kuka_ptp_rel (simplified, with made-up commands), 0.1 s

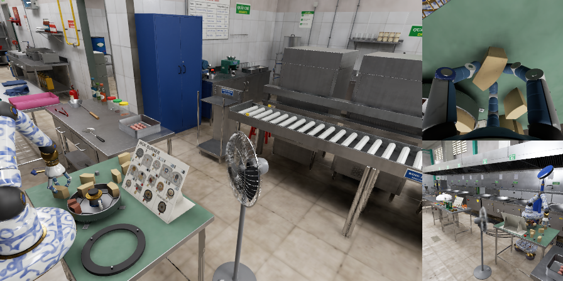R joints -85 43 -14 104 18 34 9, 189 445 58, 0 1 -100, 64 77 0, 41, tips 0 -32 146, 22 15 145, -22 15 145. Torso joints 593. Base. Camera 275 -875 880, 50 74 -44, 84 -55 3

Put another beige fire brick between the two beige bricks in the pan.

PTP_REL {A1 0.00, A2 -1.93, A3 -0.49, A4 0.09, A5 -0.81, A6 1.82, A7 0.02}
GRIP(26.3)
SET_middle({middle_x -1.2, middle_y -1.3, middle_z 0.2})
